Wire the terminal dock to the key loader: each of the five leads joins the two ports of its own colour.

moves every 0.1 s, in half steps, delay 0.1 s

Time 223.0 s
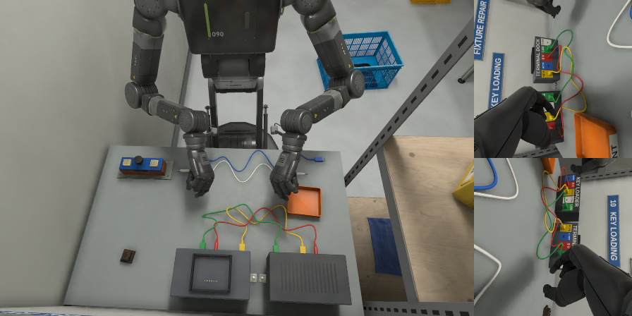C563 R460708332448569450566495425012t515528624i516566625m506544574r490541566l479539560e412696422 L539701326543574448572507569013t515473625i515433626m506456574r490460566l479461559e590688419

R480510544502540496500 L519518546502456500500
R480512544502540496500e535518525 L521524546502456500500
R480512544502542496500e536516522 L521526546502458500500
R480512544502542496500 L521528546502458500500
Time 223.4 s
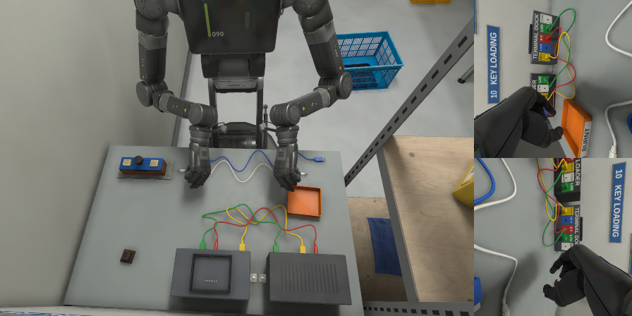C563 R456710341439572466543494410012t515528624i516566625m506544574r490541566l479539560e419700427 L543705336556574463549506587013t515473625i515433626m506456574r490460566l479461559e583694425

R482512544504542496500 L521526544502458500500
R480512544504542496500 L521528546502456500500
R480510542502540496500 L521528544502458500500
R482508536502534498500 L518524536502464500500
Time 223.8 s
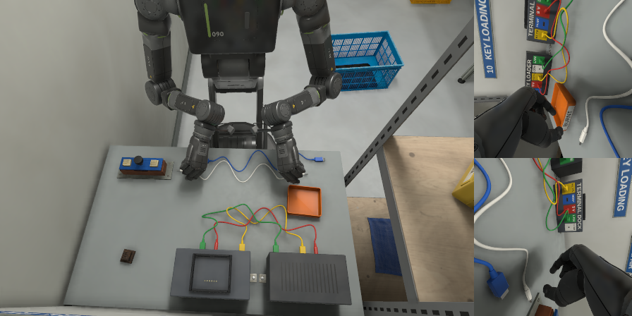C563 R453713350435574485517495402012t515528624i516566625m506544574r490541566l479539560e426702432 L548711345563575481523505597013t515473625i515433626m506456574r490460566l479461559e576698430

R487508528502528498500 L515518531502470500500
R491504515 L508510517500482500500
R497502506500506500500
L500500500
